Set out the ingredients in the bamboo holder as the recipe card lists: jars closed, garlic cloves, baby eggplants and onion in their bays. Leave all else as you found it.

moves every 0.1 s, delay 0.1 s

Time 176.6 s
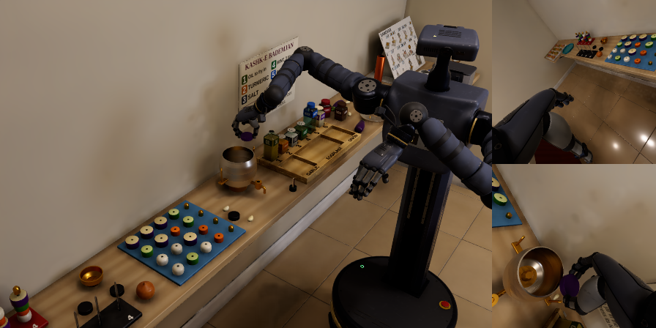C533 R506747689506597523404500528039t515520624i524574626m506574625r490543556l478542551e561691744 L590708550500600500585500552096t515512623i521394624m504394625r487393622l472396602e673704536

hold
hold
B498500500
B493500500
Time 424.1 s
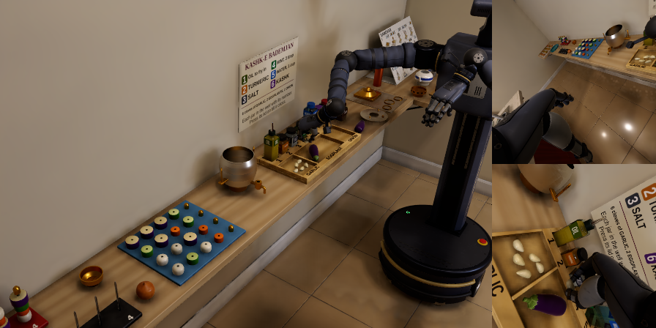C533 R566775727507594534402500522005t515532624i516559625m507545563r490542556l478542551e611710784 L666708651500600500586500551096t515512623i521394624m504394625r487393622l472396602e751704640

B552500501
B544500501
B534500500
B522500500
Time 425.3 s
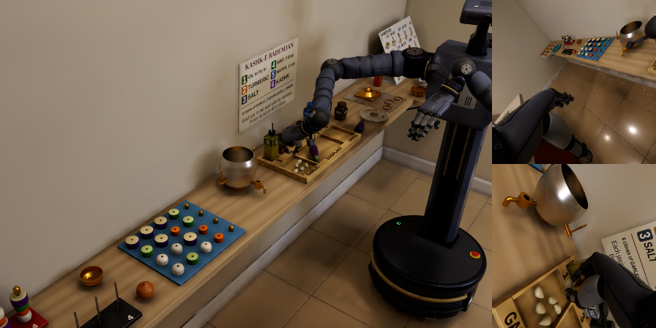C533 R550775706507594534402500522005t516532624i516560625m507545563r490543556l478542551e593710761 L650708631500600500586500552096t515512623i521394624m504394625r487393622l472396602e734704617

Rr500499502
Rm500500502
hold
R501510501
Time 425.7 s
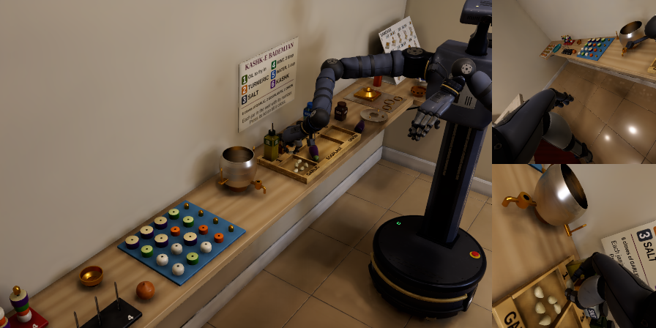C533 R550775706507594534402500522005t516532624i515561625m507544566r490542558l479541553e593710761 L650708631500600500586500552096t515512623i521394624m504394625r487393622l472396602e734704617

R503523502
R503525502
R502520502
R501513501
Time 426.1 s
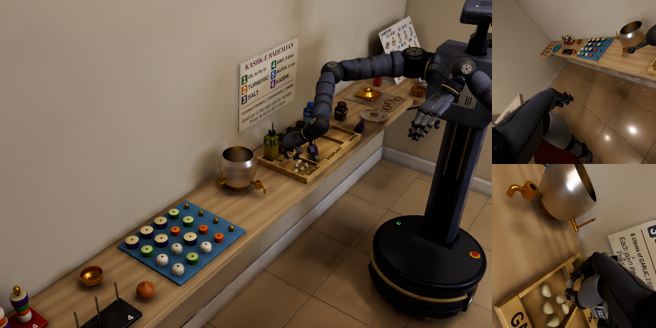C533 R551784707507594534402500522005t516532624i515561625m507544566r490542559l479541553e593713760 L650708631500600500586500552096t515512623i521394624m504394625r487393622l472396602e734704617

R501507501
hold
R501501500
hold
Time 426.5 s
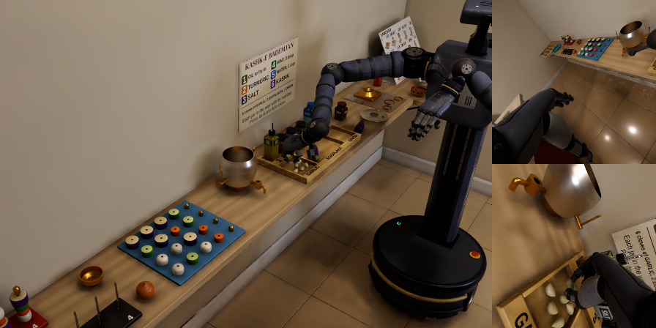C533 R551786707507594534402500522005t516532624i515561625m507544566r490542559l479541553e593714760 L651708631500600500586500552096t515512623i521394624m504394625r487393622l472396602e734704617

R500501500
hold
hold
R500509500
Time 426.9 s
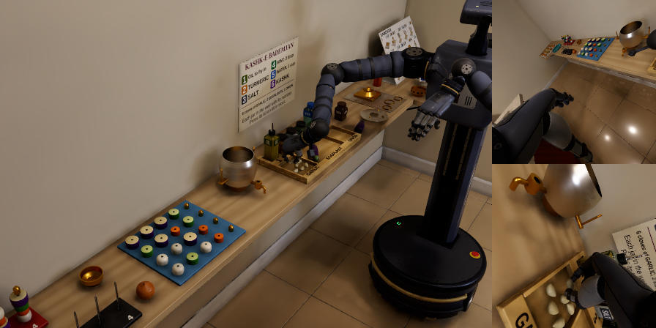C533 R551787707507594534402500522005t516532624i515561625m507544566r490542559l479541553e593714760 L650708631500600500586500552096t515512623i521394624m504394625r487393622l472396602e734704617

R500517499
R500516500
R500509500
R500504500t499505499i501495499r500500501l500500501
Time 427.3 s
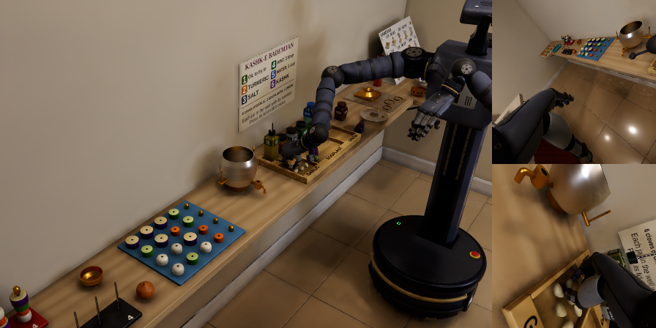C533 R551793707507594534402500522005t516532624i515561625m507544566r490542559l479541553e594717758 L650708631500600500586500552096t515512623i521394624m504394625r487393622l472396602e734704617

hold
hold
hold
Rt501504499i500496499
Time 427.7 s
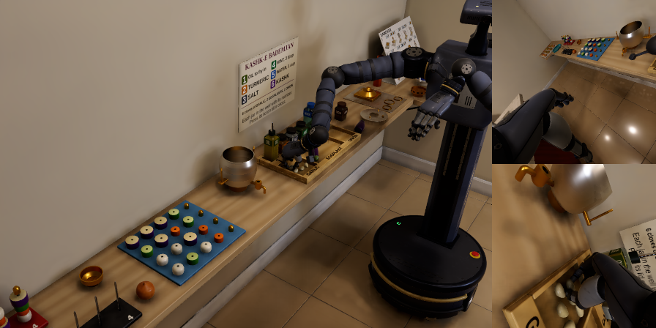C533 R551793707507594534402500522005t514532624i516560625m507544566r490542559l478541554e594717758 L650708631500600500586500552096t515512623i521394624m504394625r487393622l472396602e734704617

Rt500501500i500499500
Rt500499500i500501500
Rt500498500i500502500
Rt500497500i500503500
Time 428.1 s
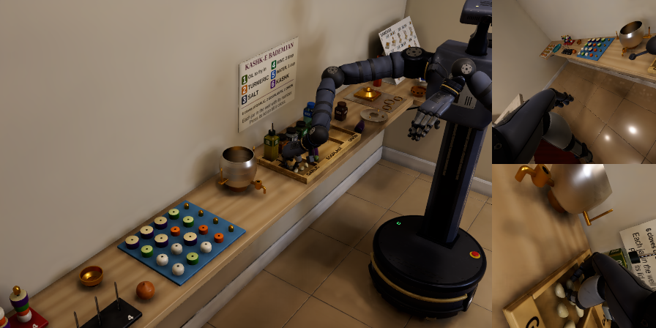C533 R551793707507594534402500522007t514531625i516562626m507544566r490542559l478541554e594717758 L650708631500600500586500552096t515512623i521394624m504394625r487393622l472396602e734704617

Rt501496500i500504500
Rt501497500m500500502r500499502l500500501
Rt501499500r500498503l501499503
R501498500i499501500m500501504r500498503l501499504
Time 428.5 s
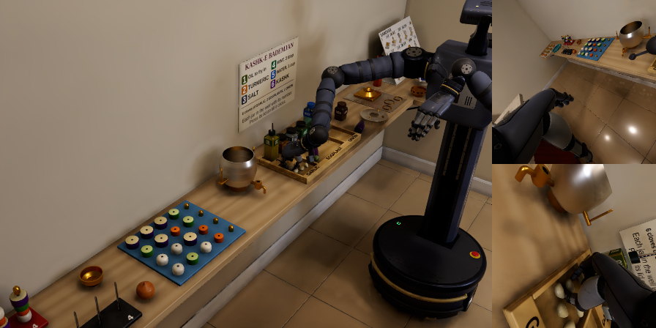C533 R551793707507594534402500522013t514527624i516566626m507544567r490541561l478540555e594717758 L650708631500600500586500552096t515512623i521394624m504394625r487393622l472396602e734704617

R502490501m500500502r500499503l501499503
R504482502499501500500t500497500i499504500m500500502l500500502
R511480506497502501500t501488500i500512500m499500502r500500502l500500502
R520481510495503502500t500486500i500514500
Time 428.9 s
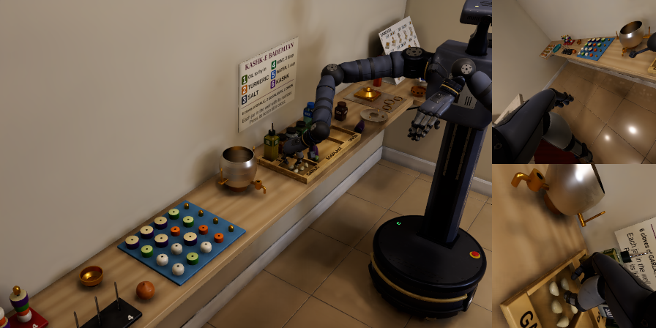C533 R553788708507594532403500523015t515526624i515568626m507544570r490540564l479539558e593715760 L650708631500600500586500552096t515512623i521394624m504394625r487393622l472396602e734704617

R533482516492505502500m500500502r500501502
R543483521489506503500t500495500
R544485522489506503500m500499502
R540486520491506502500m500499502
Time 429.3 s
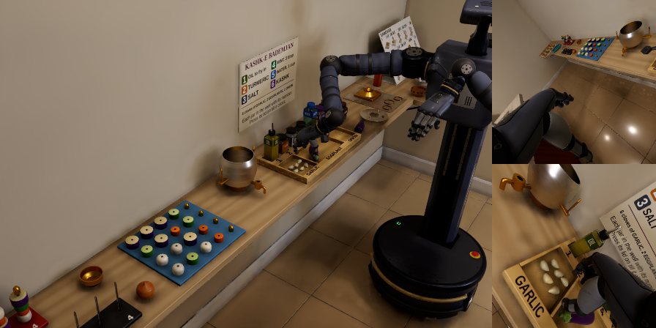C533 R568780715504598518404499530034t515513625i515581626m506544573r490540566l479539560e594712774 L650708631500600500586500551096t515512623i521394624m504394625r487393622l472396602e734704617

R531489515493505501500
R522493510495503501500
R511497505
R503500501499501500500
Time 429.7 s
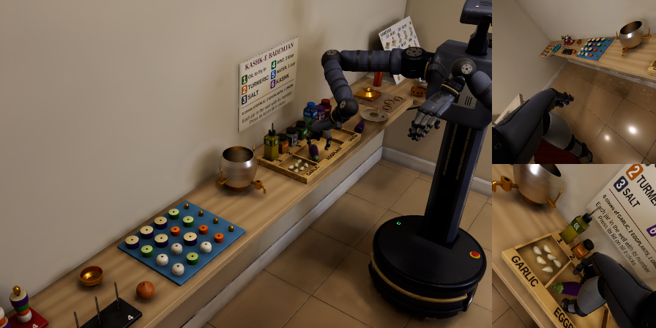C533 R580776720503600508406499535034t515513625i515581626m506544574r490540566l479539560e596709785 L651708631500600500586500552096t515512623i521394624m504394625r487393622l472396602e734704617

hold
R500500500
hold
Rt500497500i501504500m500500504
Rt500490501i503512501m499504522
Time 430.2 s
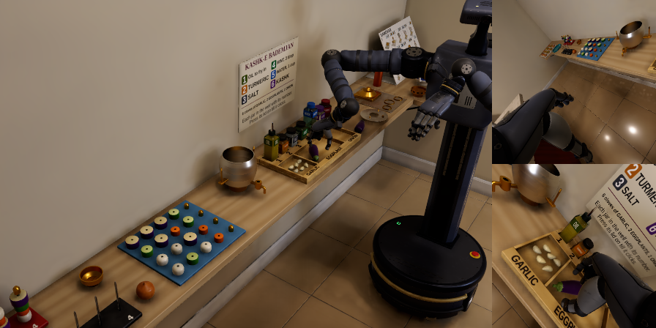C533 R580776720503600508407500536034t515513625i515581626m506543574r490540566l479539560e596709786 L650708631500600500586500552096t515512623i521394624m504394625r487393622l472396602e734704617

Rt500481500i505520500m498527543
Rt500479498i506519498m499552544
Rt500485498i506512498m500555527
Rm502535507
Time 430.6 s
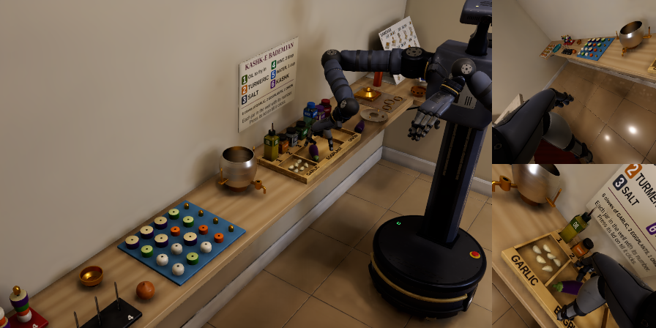C533 R580776720503600508407500536083t515493624i521602625m504580623r490540566l479539560e596709786 L650708631500600500586500552096t515512623i521394624m504394625r487393622l472396602e734704617

Rm502517500
hold
hold
Rm500501500 B495500500
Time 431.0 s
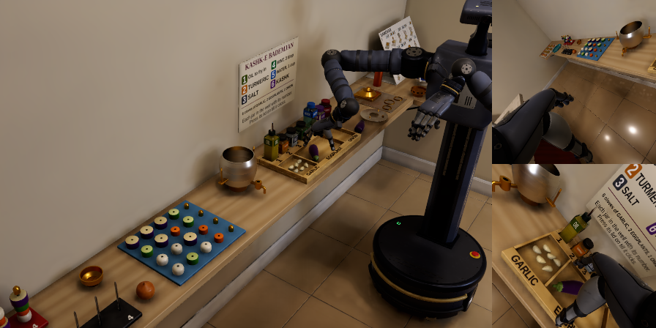C533 R580776720503600508407500536096t515488623i524604625m507606625r490540566l479539560e596709786 L650708631500600500586500552096t515512623i521394624m504394625r487393622l472396602e734704617

B486500500
B475500500
R502498503500500500500 B466500500
B457500500
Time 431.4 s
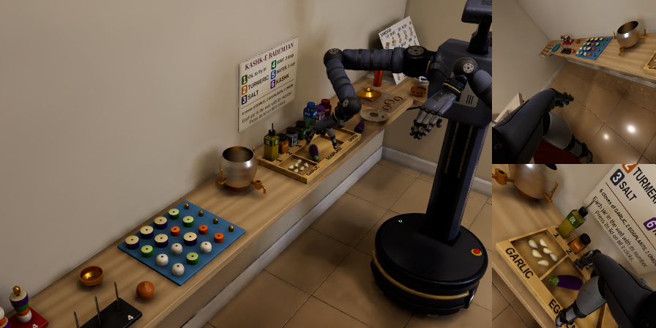C533 R585777726503600508407500536096t515488623i524604625m507606625r490540566l479539560e600709790 L655709636501600500586499552096t515512623i521394624m504394625r487393622l472396602e737704621

B450500500
B444500500
B439500500
B435500500
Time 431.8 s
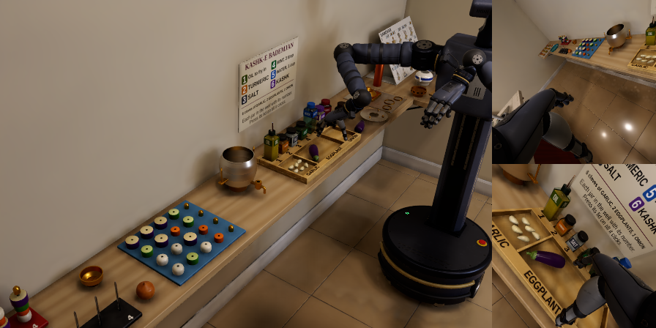C533 R599777745503600508407500536096t515488623i524604625m507606625r490540566l479539560e613709807 L669709655500600500586500552096t515512623i521394624m504394625r487393622l472396602e750704638

B433500500
B433500500
B435500500
B438500500
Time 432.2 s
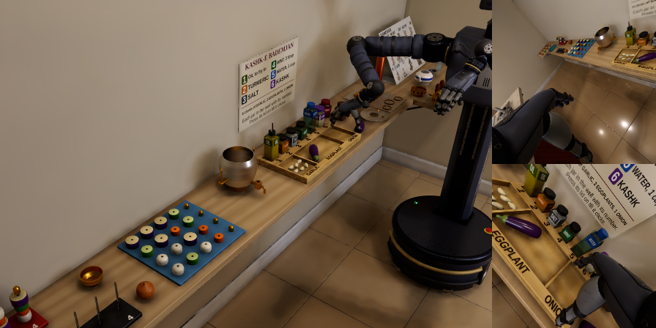C533 R617776769503600508407500536096t515488623i524604625m506606625r490540566l479539560e631709831 L687708679500600500586500552096t515512623i521394624m504394625r487393622l472396602e768704662

B442500500
B448500500
B455500500
B463500501
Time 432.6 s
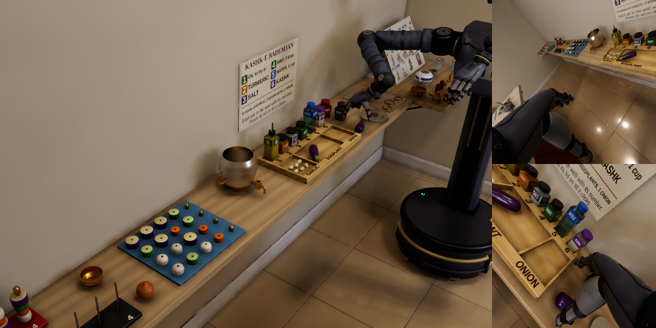C533 R632776789503600508407500536096t515488623i524604625m506606625r490540566l479539560e646709852 L703708699500600500586500552096t515512623i521394624m504394625r487393622l472396602e784704682

B472500501
B482500500
B492500500
R499501498
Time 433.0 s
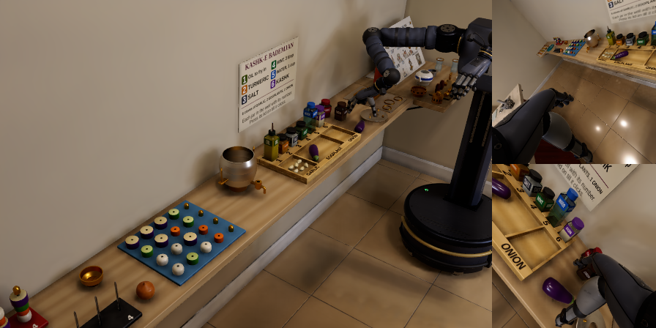C533 R639776797503600508407500536096t515488623i524604625m506606625r490540566l479539560e654709862 L709708708500600500586500552096t515512623i521394624m504394625r487393622l472396602e792704693

hold
hold
hold
hold
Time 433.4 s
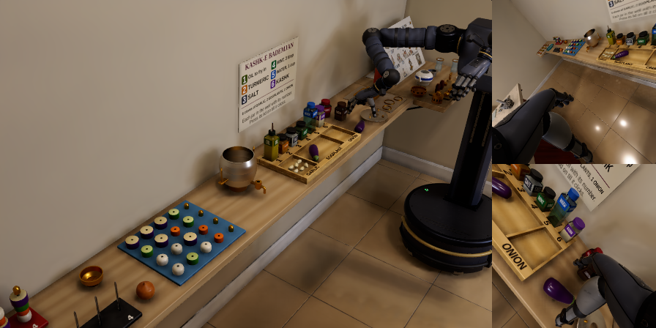C533 R638776796503600508407500536096t515488623i524604625m506606625r490540566l479539560e654709862 L709708707500600500586500552096t515512623i521394624m504394625r487393622l472396602e792704693

hold
hold
hold
hold
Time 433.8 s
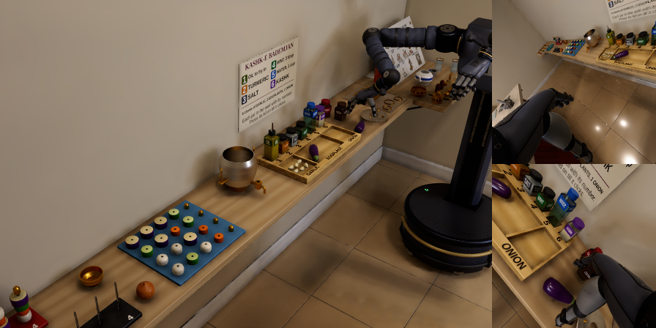C533 R639776797503600508407500536096t515488623i524604625m506606625r490540566l479539560e654709862 L709708707500600500586500552096t515512623i521394624m504394625r487393622l472396602e792704693

hold
hold
hold
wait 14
R501507500500501500500t500506502i500498501m500498500
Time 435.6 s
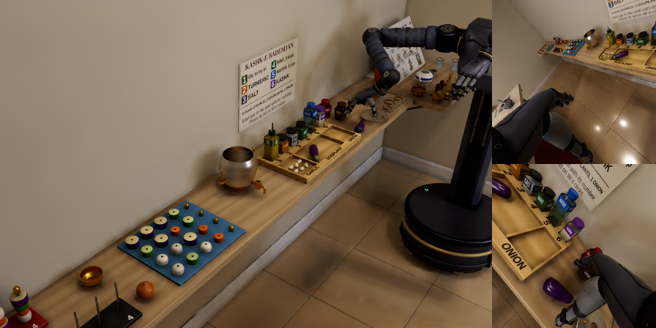C533 R639776797503600508407500536096t515488623i524604625m506606625r490540566l479539560e654709862 L709708707500600500586500552096t515512623i521394624m504394625r487393622l472396602e792704693

R501514501t500516502i500489501m500489500
R501512501t500516501i500489500m500488500
R501505500i500490500m500489500
R501502500t500507499i500491499m500488500
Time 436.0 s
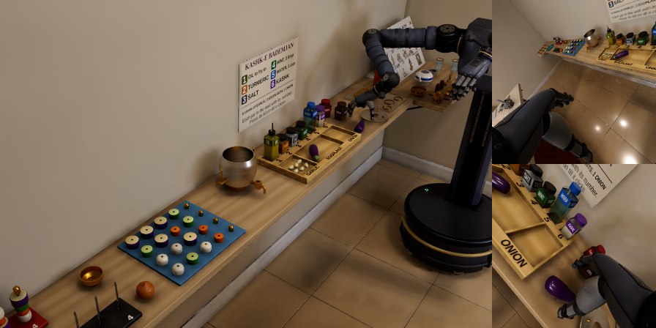C533 R639780797503600508407500537079t515502625i523594626m506597625r490540566l479539560e654711861 L709708707500600500586500552096t515512623i521394624m504394625r487393622l472396602e792704693

Rt500505500i500489500m500488500
Ri500501500m500498500
Rt500509500i500501500m500500499r500500499l500500499
Rt500502500i500496500m500496500r500499500l501500500
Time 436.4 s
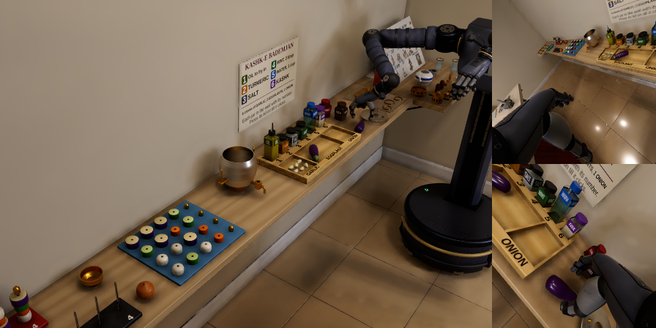C533 R639781797503600508407500537061t515509625i523584626m506585626r490540566l479539560e654711861 L709708707500600500586500552096t515512623i521394624m504394625r487393622l472396602e792704693

Rt500502500i500496500m500495500r500499500
Ri500496500m500495500r500500501
R500501500500501500500t500504500i500500499m500499500r500501500
R500509500t500501500i500498500m500499500
